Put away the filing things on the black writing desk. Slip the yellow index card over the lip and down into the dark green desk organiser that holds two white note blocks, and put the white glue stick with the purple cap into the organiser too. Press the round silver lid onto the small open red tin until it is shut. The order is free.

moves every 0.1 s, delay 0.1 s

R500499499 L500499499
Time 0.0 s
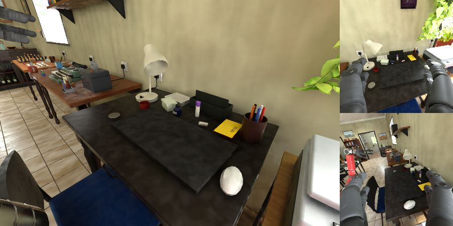C528 R565495284438517577579515560126t518426647i518574647m482574647r482426647e629553203 L418498350580527553554507416126t518574647i518426647m482426647r482574647e367559291

L505499504t500496500i500504500m500504500r500496500
L514500512t500493500i500508500m500508500r500492500
R499499500 L526502522t500490500i500510500m500510500r500490500
L536504529t500490500i500510500m500510500r500490500
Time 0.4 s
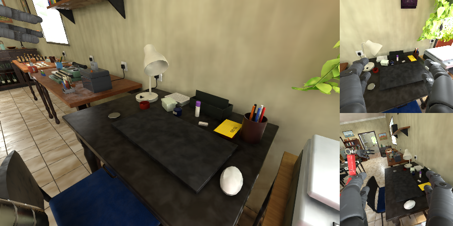C528 R565495284439517577579515560126t518426647i518574647m482574647r482426647e629553203 L423499353580527553554507416120t518568647i518432647m482432647r482568647e368559292

L542507533499499501500t500491500i500510500m500510500r500490500
L546510534498498502500t500494500i500510500m500510500r500490500
L548514534497497503500t500495500i500511500m500511500r500489500e507489521
L548517532496497503500t500494500i500511500m500511500r500489500e509488523
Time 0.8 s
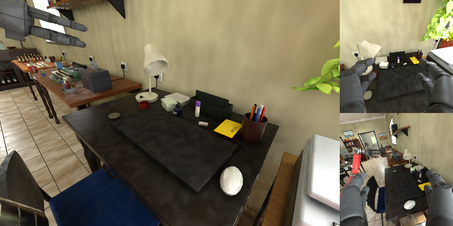C528 R565495284439517577579515560126t518426647i518574647m482574647r482426647e629553203 L441503367579530554555506417096t518557647i518445647m482445647r482555647e369555298

L547519531496497503500t500493500i500511500m500511500r500489500e510487523
L547521530496496503500t500492500i500511500m500511500r500489500e512486524
L548523529496496504500t500492500i500511500m500511500r500489500e515489528
L547525528495496504500t500492500i500512500m500512500r500488500
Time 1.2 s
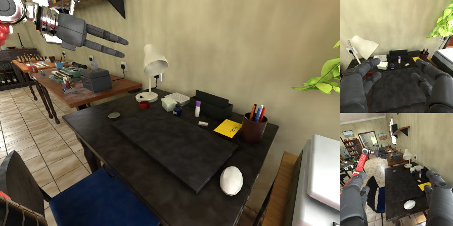C528 R565495284439517577579515560126t518426647i518574647m482574647r482426647e629553203 L461512381574538555558504419074t518548647i518458647m482458647r482542647e374549308

L545526527495496504500t500492500i500512500m500512500r500488500
L545527527495495504500t500492500i500511500m500511500r500489500
L545528526495495504500t500491500i500505500m500505500r500495500
L546529526495495504500t500490500i500504500m500504500r500496500
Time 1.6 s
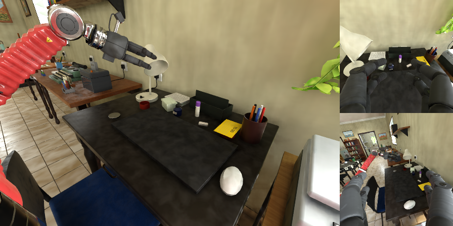C528 R565496284439517577579515560126t518426647i518574647m482574647r482426647e629553203 L481524393568547556563501422050t518538647i518472647m482472647r482528647e383545322

L544529525496495504500t500489500
L545531525495495505500t500497499i500506499m500506499r500494499
L544531524495495505500t500494498i500511497m500511497r500489497
L544532524495494505500t500499500i500500499m500500499r500500499
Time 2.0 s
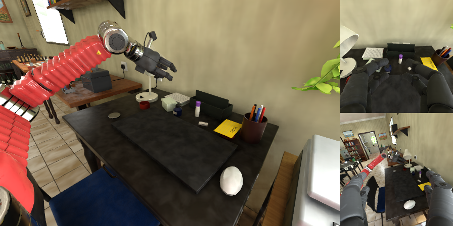C528 R565496284439517577579515560126t518426647i518574647m482574647r482426647e629553203 L500538403561556556568500427036t518528646i518476646m482476646r482524646e397544336

L543533524496494504500t500498501i500496501m500496501r500504501e542501525
L543534524496495504500t500500501
L539531522496495504500
L537532521496495504500
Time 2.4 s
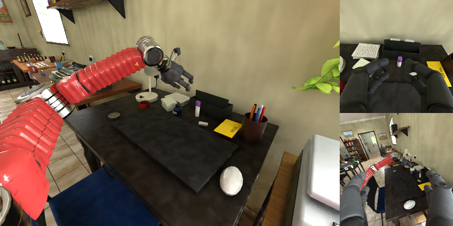C528 R565495284439517577579515560126t518426647i518574647m482574647r482426647e629553203 L518553414553563556573500432035t518526647i518475647m482475647r482525647e416544347

L532528520497496503500i500499500m500499500r500501500
L525523517498497502500
R499498499 L518517513
L511511509
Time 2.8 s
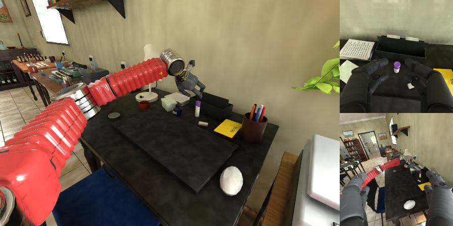C528 R565495284439517577579515560126t518426647i518574647m482574647r482426647e629553202 L530564421548568556576500435036t518526647i518474647m482474647r482526647e432547352

L506507505
hold
hold
hold
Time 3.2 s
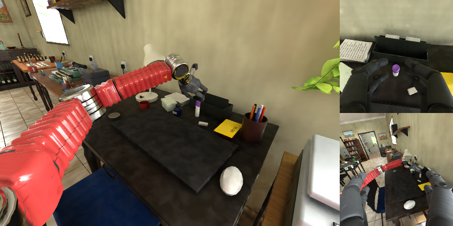C528 R565495284439517577579515560126t518426647i518574647m482574647r482426647e629553203 L534568424547568556577500436036t518526647i518474647m482474647r482526647e436548353

hold
L499498500
hold
hold
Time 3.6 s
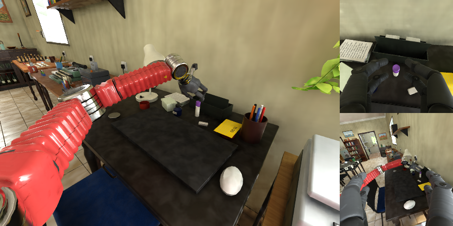C528 R565495284438517577579515560126t518426647i518574647m482574647r482426647e629553203 L534568424547568556577500436036t518526647i518474647m482474647r482526647e436548353

L498497499
L498496499
hold
hold
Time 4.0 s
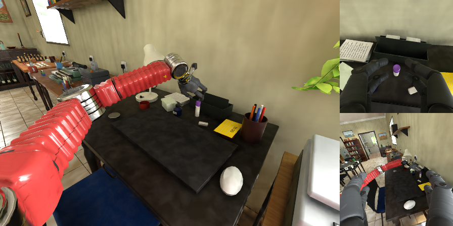C528 R565495284438517577579515560126t518426647i518574647m482574647r482426647e629553203 L533567424547568556577500436036t518526647i518474647m482474647r482526647e436548353

hold
L502505502
L505511505500500501500
L507514508
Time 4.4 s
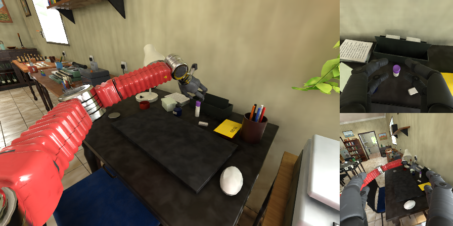C528 R565495284438517577579515560126t518426647i518574647m482574647r482426647e629553203 L534569425547568556577500436036t518526647i518474647m482474647r482526647e436549353

L508512509
L507510507
L505507506
L503503503
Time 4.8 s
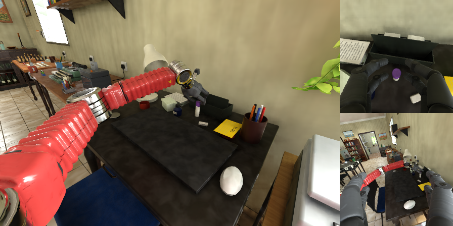C528 R565495284439517577579515560126t518426647i518574647m482574647r482426647e629553203 L537575428546569556577500436036t518526647i518474647m482474647r482526647e440550354

hold
hold
hold
Lt500498500i500502500m500502500r500498500
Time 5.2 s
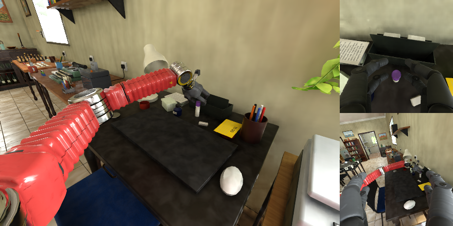C528 R565495284439517577579515560126t518426647i518574647m482574647r482426647e629553203 L538575429547568556577500436036t518526647i518474647m482474647r482526647e442551354

Lt500494500i500506500m500506500r500494500
Lt500491500i500509500m500509500r500491500
Lt500495500i500505500m500505500r500495500
Lt500494500i500506500m500506500r500494500
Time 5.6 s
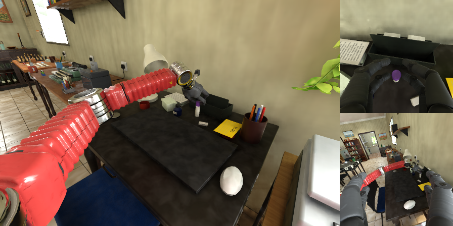C528 R565495284438517577579515560126t518426647i518574647m482574647r482426647e629553203 L538576429547568556577500436023t518519647i518480647m482480647r482520647e441551354

Lt500498499i500503499m500503499r500497499
Lt500495498i500507497m500508497r500492497
Lt500492497i500512495m500513495r500487495
Lt500491496i500514494m500517493r500483493
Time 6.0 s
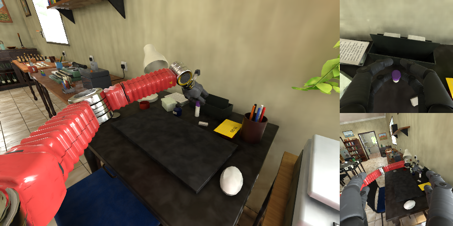C528 R565495284438517577579515560126t518426647i518574647m482574647r482426647e629553203 L538576429547568556577500436012t518514645i518486645m482483646r482517646e441551354

Li500510496
Lm500516494r500484494
Lt500501501i500499501m500512496r500488496
Lt500506503i500491504m500504499r500496499
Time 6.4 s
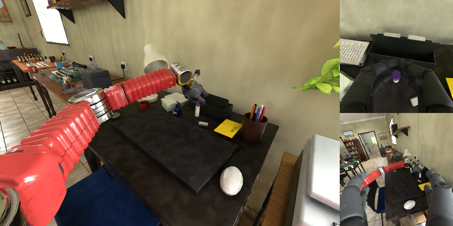C528 R565495284438517577579515560126t518426647i518574647m482574647r482426647e629553203 L538576429547568556577500436000t518508643i518495642m482483646r482517646e441551354

hold
Lt500501500i500499501m500510497r500490497
Lt500493497i500509496m500516494r500484494
Li500510495m500516493r500484493
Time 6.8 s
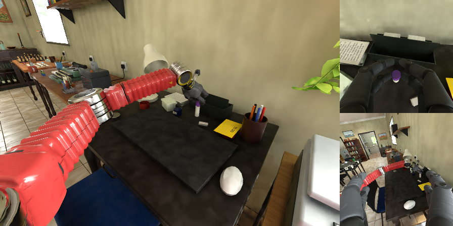C528 R565495284438517577579515560126t518426647i518574647m482574647r482426647e629553203 L538576429547568556577500436009t518513645i518488645m482483646r482517646e441551354

Li500507497
Lt500498499i500503499m500515494r500485494
Lt500505502i500494503m500506498r500494498
Lt500506502i500492503m500503499r500496499
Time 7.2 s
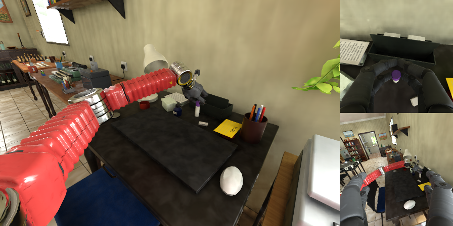C528 R565495284438517577579515560126t518426647i518574647m482574647r482426647e629553203 L538576429547568556577500436000t518508643i518495642m482484646r482517646e441551354

Lt500504501i500495502m500506498r500494498
Lt500497499i500504498m500513496r500487496
Lt500493498i500510496m500516494r500484494
Lt500494498
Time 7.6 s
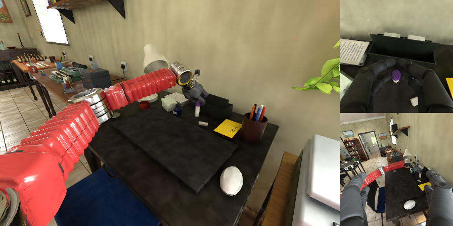C528 R565495284438517577579515560126t518426647i518574647m482574647r482426647e629553203 L538576429547568556577500436003t518511644i518492643m482483646r482517646e441551354

Li500504498
L500498499t500501500i500499500m500511496r500489496
Lt500506502i500491503m500503499r500496499
Li500492503
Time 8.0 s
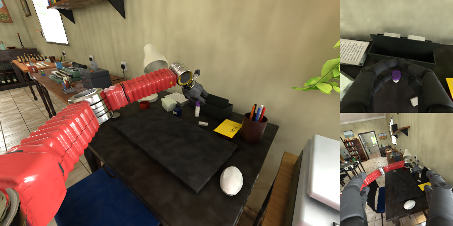C528 R565495284438517577579515560126t518426647i518574647m482574647r482426647e629553203 L538576429547568556577500436000t518509644i518494642m482483646r482517646e441551354

Lt500501500i500498501m500509497r500491497
Lt500494497i500508496m500515494r500485494
L500492499t500493497i500510495m500516493r500484493
L501482499i500507497m500516494
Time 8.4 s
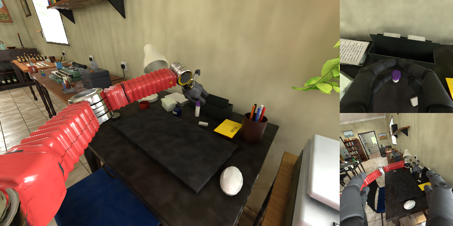C528 R565495284439517577579515560126t518426647i518574647m482574647r482426647e629553203 L538575429547568556577500436000t518509643i518493642m482483646r482517646e442551354

L505468498
L510457497t500504502i500494503m500506498r500494498
L518452495501501499500t500506503i500492504m500503499r500497499
L527452494502503498500e526477500
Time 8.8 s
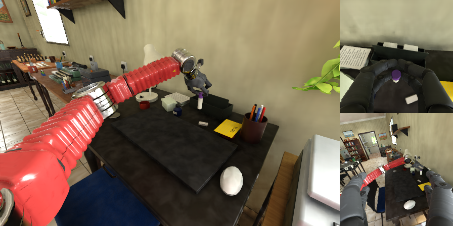C528 R565495284439517577579515560126t518426647i518574647m482574647r482426647e629553203 L541562428547568556577500436001t518510644i518493643m482483646r482517646e445546354

L536460492503504497500t500499500i500501500m500510497r500490497
L541473491503504497500t500493497i500510495m500516494r500484494
L540487491503504497500
L533499493503503498500
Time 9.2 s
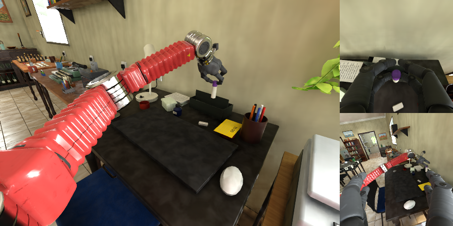C528 R565495284439517577579515560126t518426647i518574647m482574647r482426647e629553203 L557547425553565555573500431000t518509644i518494642m482484646r482517646e458539354

L522507495503502498500t500501500i500499501m500511496r500489496
L513511496t500506502i500492503m500503499r500496499
L505509498i500492503
L502504499t500501500i500499500m500509497r500491496
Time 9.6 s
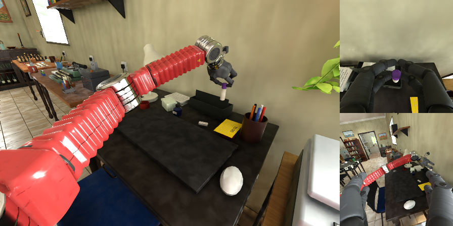C528 R565495284439517577579515560126t518426647i518574647m482574647r482426647e629553202 L566551423555562556571500430004t518512645i518491644m482483646r482517646e464540353

Lt500494497i500508496m500516494r500484493
L499498499t500493497i500510496
Lr500485494
Li500503499
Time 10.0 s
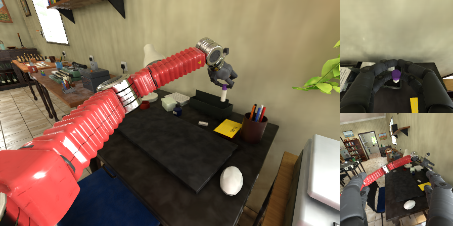C528 R565495284439517577579515560126t518426647i518574647m482574647r482426647e629553203 L566552423555562556571500430000t518508643i518495642m482483646r482516646e465541353

L499498499t500504502i500494503m500506498r500494498
Lt500506502i500491503m500503499r500497499
Lt500505502i500492503
L499503499t500498499i500502499m500510496r500490496
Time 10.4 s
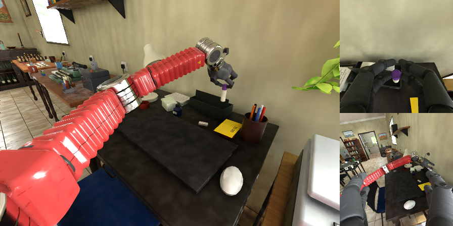C528 R565495284438517577579515560126t518426647i518574647m482574647r482426647e629553203 L566552423555562556571500430007t518513645i518489644m482483646r482517646e464541353

L498512500t500493497i500510496m500516494r500484494
L498520500
L499524500
L499525499t500501500i500499500m500511496r500489496
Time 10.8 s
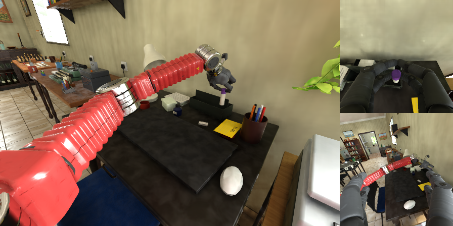C528 R565495284438517577579515560126t518426647i518574647m482574647r482426647e629553203 L566557423555562556571500430000t518508643i518495642m482484646r482516646e463543354

L499526499t500506503i500492503m500503499r500497499
L500523499i500492503
L500518500t500500501i500499501m500509497r500491497
L499514499t500493497i500509496m500516494r500484494
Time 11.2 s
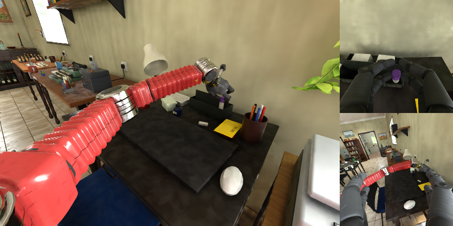C528 R565495284439517577579515560126t518426647i518574647m482574647r482426647e629553202 L566569423555562556571500430009t518513645i518489644m482483646r482517646e461548354

L499511499
L499506499
Lt500501500i500499500m500511496r500489496
L499499500t500506502i500492503m500503499r500497499
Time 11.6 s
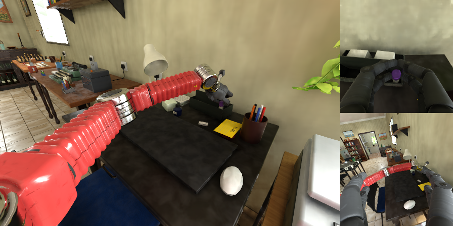C528 R565495284439517577579515560126t518426647i518574647m482574647r482426647e629553203 L566573423555562556571500429000t518508643i518495642m482484646r482516646e461551354

hold
Lt500500501i500499501m500509497r500491497
Lt500494498i500509497m500515494r500484494
Lt500493497m500516494
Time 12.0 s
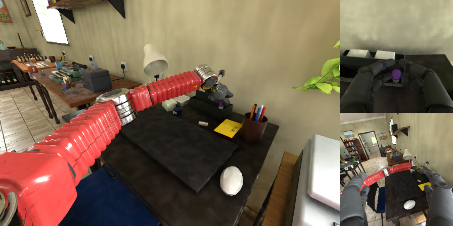C528 R565495284439517577579515560126t518426647i518574647m482574647r482426647e629553203 L566574423555562556571500430006t518512645i518490644m482483646r482517646e461551354

Lt500500499i500502499m500510496r500490496
Lt500510502i500489503m500500499r500500499
Lt500515503i500481504m500493501r500508501
Lt500514503i500483504m500491501r500509501
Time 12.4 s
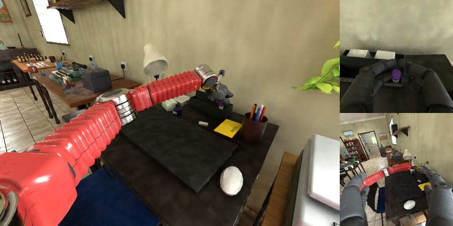C528 R565495284439517577579515560126t518426647i518574647m482574647r482426647e629553203 L566574423555562556571500430003t518511644i518492643m482483646r482517646e461551354

Li500489502m500492501r500508501
Lm500496500r500504500
Lm500499500r500501500
hold
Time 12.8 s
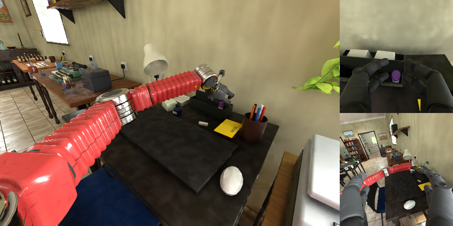C528 R565495284439517577579515560126t518426647i518574647m482574647r482426647e629553203 L566574423555562556571500430033t518525647i518476647m482475647r482525647e461551354

hold
L497489495499500499500t500497500i500504500m500503500r500497500
L493479490496499497500t500495500i500505500m500505500r500495500
L487470482491496494500t500495500i500505500r500495500
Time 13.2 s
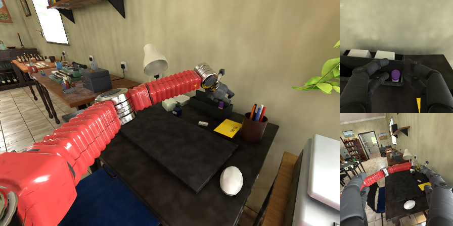C528 R565495284439517577579515560126t518426647i518574647m482574647r482426647e629553202 L565571422556562555571499430031t518524647i518477647m482476646r482524647e460551354

L482468473485493491500t500499500i500502500m500501500r500498500
L478474464478490487500t500495498i500507498m500507498r500493498
L475484457472488484500t500499500i500501500m500501500r500499500
L474497452467486483500t500498500i500502500m500502500r500498500
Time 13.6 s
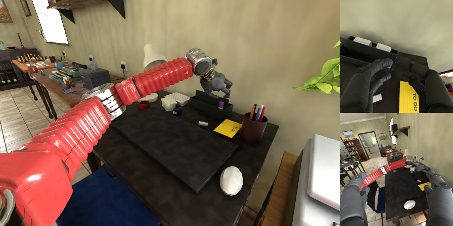C528 R565495284438517577579515560126t518426647i518574647m482574647r482426647e629553203 L559561412559565548576477439023t518520646i518481646m482480646r482520646e451548355

L475506452466484484500t500496499i500506498m500505498r500494498
L477516454466485487500t500501500i500498500m500500501r500501500e464510494
L479523457468486489500t500502501i500497501r500502501e467509493
L482529463471487492500
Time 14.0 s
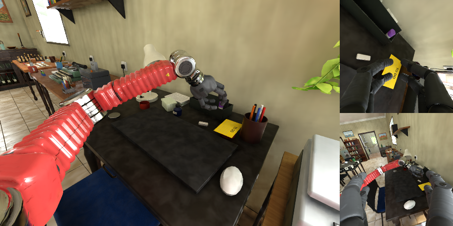C528 R565495284438517577579515560126t518426647i518574647m482574647r482426647e629553203 L548565390566569528575436482017t518517646i518484646m482483646r482516645e436552353

L487531470476489494500
L493530479483493496500m500499500
L496526487490497498500
L498521492
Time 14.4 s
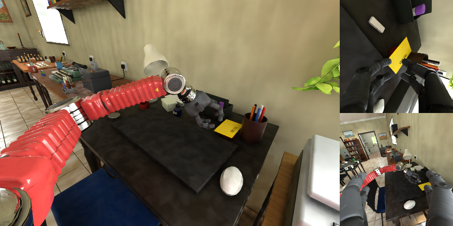C528 R565496284438517577579515560126t518426647i518574647m482574647r482426647e629553202 L543578378569571516569429513022t518519647i518481647m482481647r482519647e426556350

L499515496
L500506498500500500500
L499501499
hold
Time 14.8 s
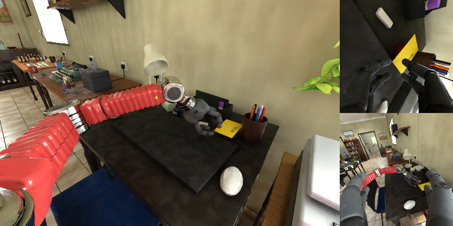C528 R565496284439517577579515560126t518426647i518574647m482574647r482426647e629553202 L543584377569571515569429515022t518519647i518481647m482481647r482519647e424559349

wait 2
L501499499
L502501500500499500500
L503503500
L504503499
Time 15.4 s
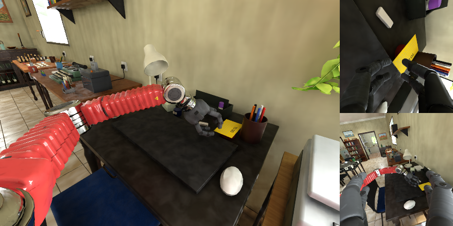C528 R565496284439517577579515560126t518426647i518574647m482574647r482426647e629553203 L544584377569571515569429515022t518519647i518481647m482481647r482519647e425559350

L504503499500499500500
L503503499
L503503499
L501503500
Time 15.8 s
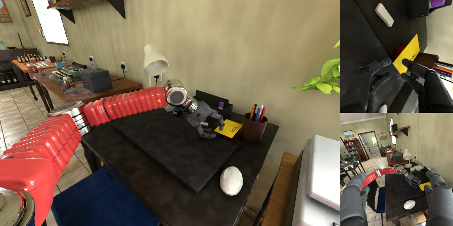C528 R565496284439517577579515560126t518426647i518574647m482574647r482426647e629553202 L545586377569571516569430516022t518519647i518481647m482481647r482519647e426560350

L500504500
L499504500
L499504499
L499504499
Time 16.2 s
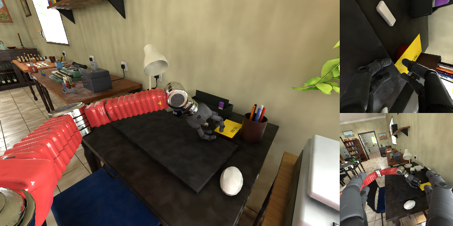C528 R565496284439517577579515560126t518426647i518574647m482574647r482426647e629553202 L546589377569571516569429516022t518519647i518481647m482481647r482519647e426561350

L500505499
L499498499
L500498500
hold
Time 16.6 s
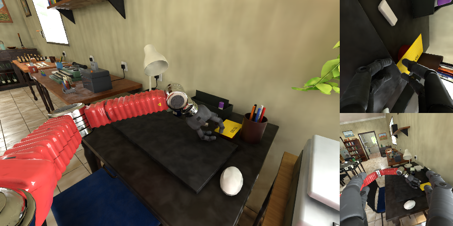C528 R565496284439517577579515560126t518426647i518574647m482574647r482426647e629553203 L545589377569571516569430516021t518519647i518482647m482482646r482519647e426561350

Li500499500
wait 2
L505498501
L512498502
L518498503
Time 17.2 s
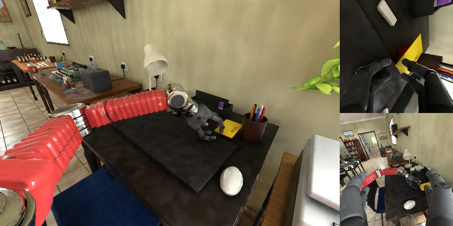C528 R565496284439517577579515560126t518426647i518574647m482574647r482426647e629553203 L546589377569571516569430516022t518519647i518481647m482481647r482519647e427561350

L518498503
L514498503
L510498502
hold
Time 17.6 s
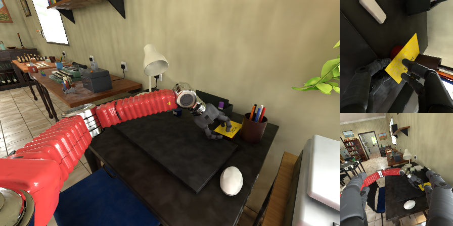C528 R565496284439517577579515560126t518426647i518574647m482574647r482426647e629553202 L553589379569571516569430516022t518519647i518481647m482481647r482519647e434562352

L501498500
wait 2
Lt500497500i500502500m500502500r500498500
Lt500494500i500505500m500505500r500495500
Lt500494500i500505500m500505500r500495500
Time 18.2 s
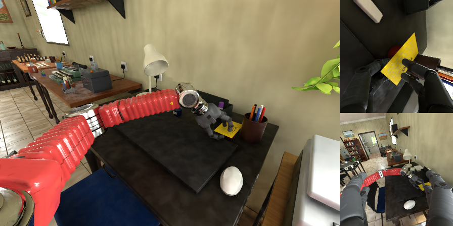C528 R565496284439517577579515560126t518426647i518574647m482574647r482426647e629553202 L555589379569571516569430516021t518519647i518481647m482481647r482518647e436563352

Lt500494500i500505500m500505500r500495500
Lt500494500i500505500m500505500r500495500
Lt500494500i500505500m500505500r500495500
Lt500499500i500506500m500505500r500495500
